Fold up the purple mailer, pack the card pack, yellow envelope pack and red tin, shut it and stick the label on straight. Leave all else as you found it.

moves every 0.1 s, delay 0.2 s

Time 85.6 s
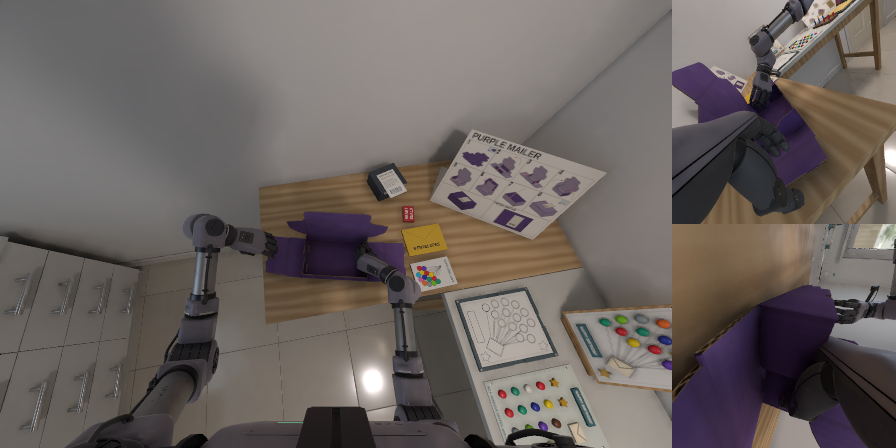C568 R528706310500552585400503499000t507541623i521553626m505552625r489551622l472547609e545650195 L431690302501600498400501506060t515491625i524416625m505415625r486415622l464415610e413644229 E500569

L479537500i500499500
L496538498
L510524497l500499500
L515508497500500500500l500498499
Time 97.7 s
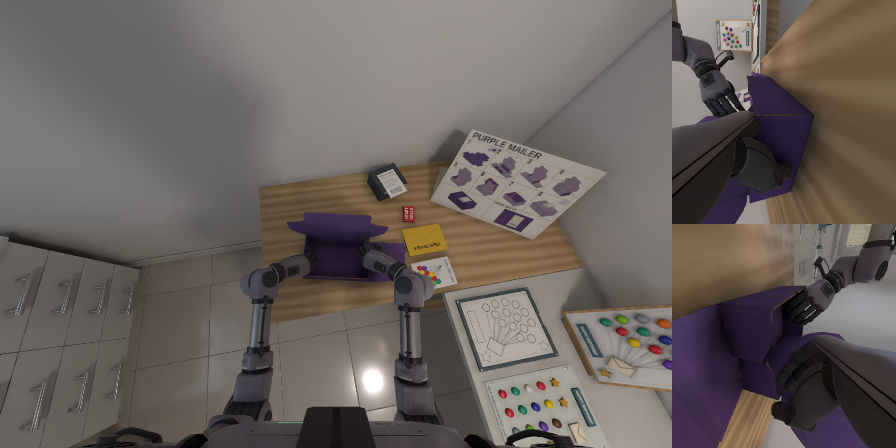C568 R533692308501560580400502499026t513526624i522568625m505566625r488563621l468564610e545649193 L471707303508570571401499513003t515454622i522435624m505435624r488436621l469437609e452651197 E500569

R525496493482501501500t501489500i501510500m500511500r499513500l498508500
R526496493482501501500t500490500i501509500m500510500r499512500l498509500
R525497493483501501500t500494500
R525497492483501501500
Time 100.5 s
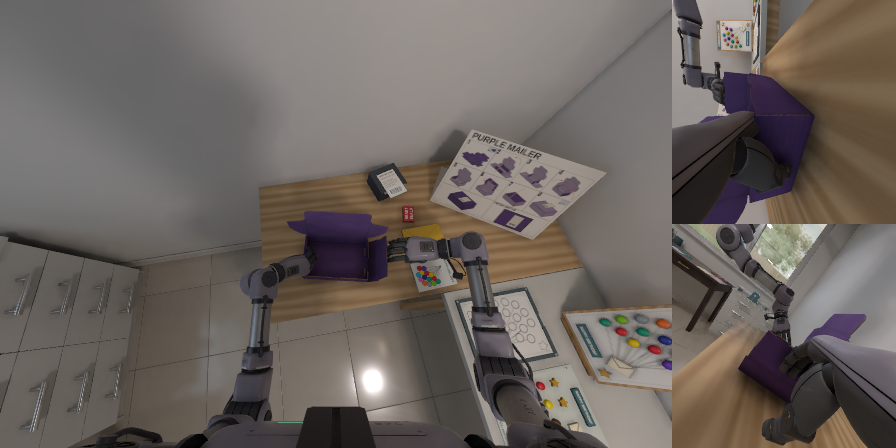C568 R552691297458591502409458504065t514507624i524586625m505588625r486587621l464586610e589645219 L471707303508571570401499513003t515454622i522435624m505436624r488436621l468436609e452651198 E500569

R501501498
Rm500500501
hold
R500501497
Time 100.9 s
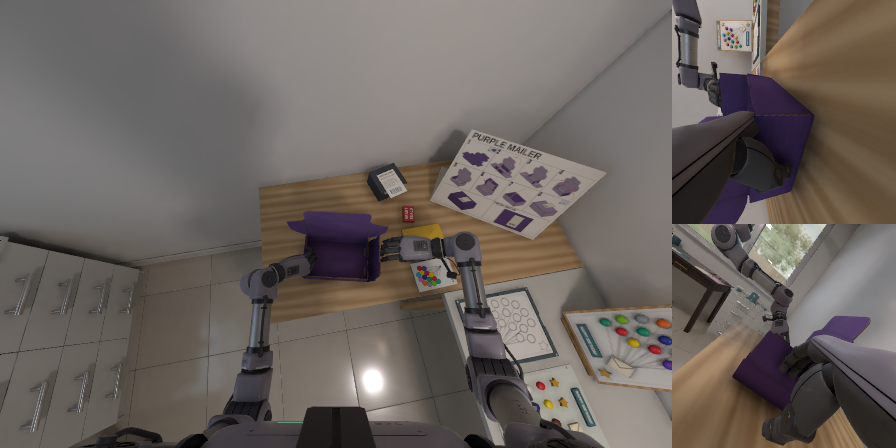C568 R549690297458591502409458504065t514507624i524586625m505587626r486587621l464586610e587646219 L470707303508571570401499513003t515454622i522435624m505436624r488436621l468436609e452651197 E500569

hold
R500501497m500500499
hold
R500501497
hold
R489499500500499504500t501504500i500497500m500497500r500496500l500498500
R470495505501499512500t501508500i499493500m500493500r501493500l501495500
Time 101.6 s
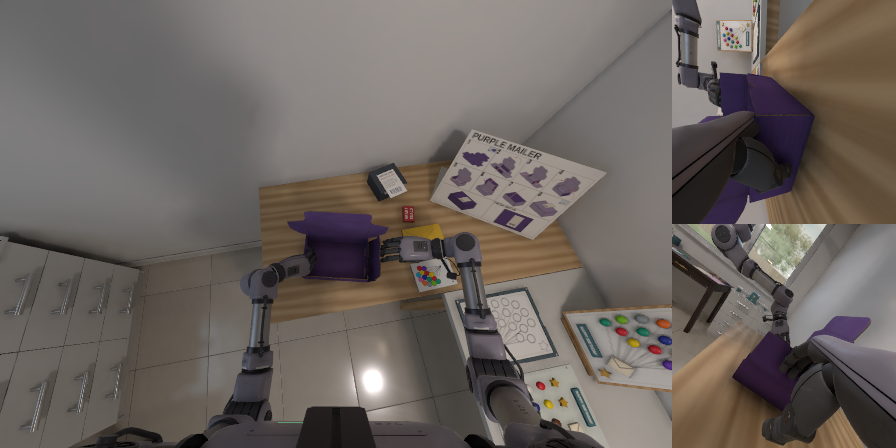C568 R549690297458591502409458504065t514507624i524586625m505586625r486587621l464586610e587646219 L471707303508570570401499513003t515454622i522435624m505436624r488436621l468436609e452651197 E500569

R461496506501500515500t500511500i499491500m500491500r501490500l502492499
R464501503500500514500t500505500i500495500m500495500r500495500l502492499
R472509500500500511500t500504500i500495500m500497500r500495500l500498500
R477514499500500507500i500499500m500499500l500499500
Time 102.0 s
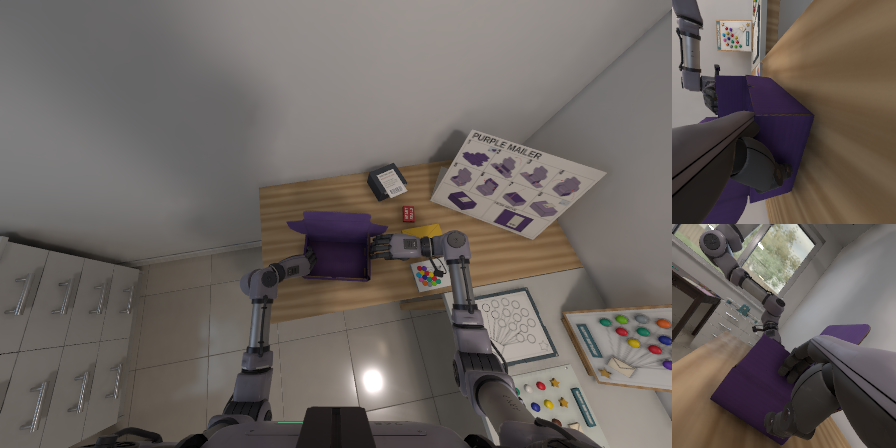C568 R537688299444583502418444503047t515516624i523578625m505577625r486578622l465579609e581648221 L470707303508571570401499513003t515454622i522435624m505436624r488436621l468436609e452651197 E500569

R483518499500500504500t501512499i500496500m500497500r500498500l500499500
R491520498500500500500t501520496i499492498m500495499
R497520498500501497500t500498500i500502500m500501501
R498520497500501494500i500504501
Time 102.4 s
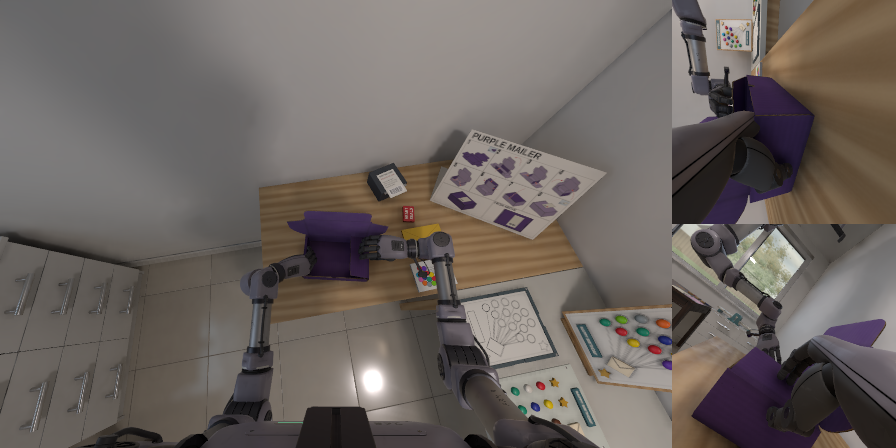C568 R528694300436577502423436503035t516523624i523572625m505574625r487575622l466576609e573649224 L470707303508571570401499513003t515454622i522435624m505436624r488436621l468436609e452651197 E500569

R495520497499500490500t499488502i500505501m500502501
R497516498499500485500t499493501i500503500
R497513498499500481500t500499500i500501500
R496512497499500479500t500502500i500499500
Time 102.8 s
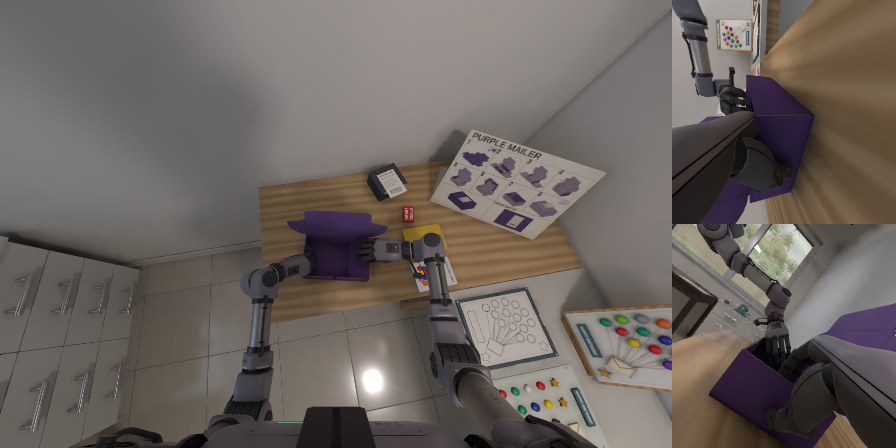C568 R527701300445583502417445503044t515517624i523577626m505576625r487575622l466576609e569650225 L470707303508571570401498513003t515454622i522435624m505436624r488436621l468436609e452651198 E500569

R496510498499500479500
R497509498499500478500i500498500m500498500
R498507498499500479500i500498500
R498504498499500480500i500497500m500497500
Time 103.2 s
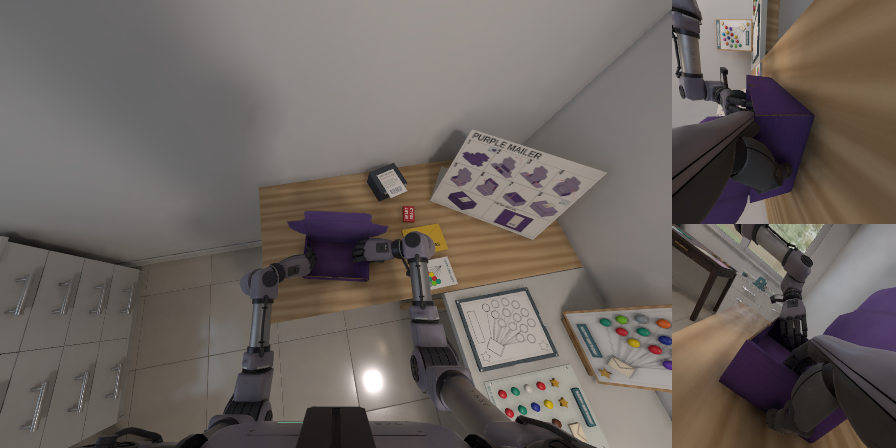C568 R526706300471596501404471504044t515518624i523577626m505577626r487576622l466576609e558651224 L470707303508571570401498513003t515454622i522435624m505436624r488436621l468436609e452651198 E500569

R500502498499500484500
hold
Ri500498500
Rm500499499
